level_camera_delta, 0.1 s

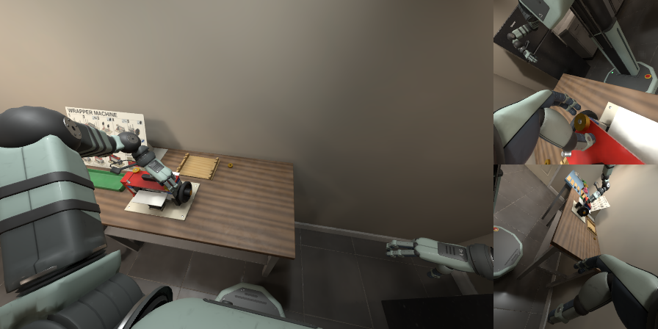R 430 497 92, 0 100 0, -81 0 58, 79, tips 13 -7 104, 20 85 106, 5 85 105, -9 34 55. L -306 532 354, 0 100 0, -89 0 45, 45, tips 13 -10 104, 20 -68 105, 5 -68 105, -8 -34 56. Base. Camera 685, 0 75 66, 100 0 0

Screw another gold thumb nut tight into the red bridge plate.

R500500500500500500501t500500500i500499500m500500500r500500500 L499500499501462500499t500500500i500499500m500500500r500500500 B500500500
